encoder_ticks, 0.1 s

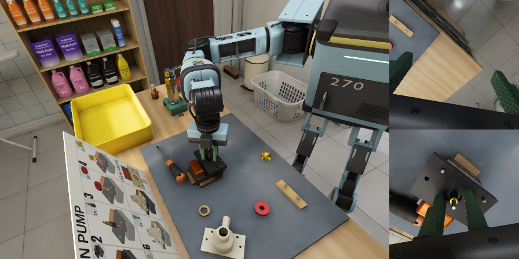R joints 104 60 -79 103 84 -91 21, 500 -345 84, 1 0 -100, -35 94 -1, 26. L joints 153 30 -93 101 124 -99 73, 418 111 359, 0 0 -100, 0 100 0, 110. Torso joints 409. Base. Camera 909 -84 620, -60 -45 -66, -54 84 -8
3235,2735,1146,3219,3001,1010,2292,26,3790,2388,994,3196,3464,921,2880,110,409,0,0,2048

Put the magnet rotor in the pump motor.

3234,2737,1147,3219,3002,1011,2291,26,3791,2388,994,3196,3464,921,2880,110,409,0,0,2048
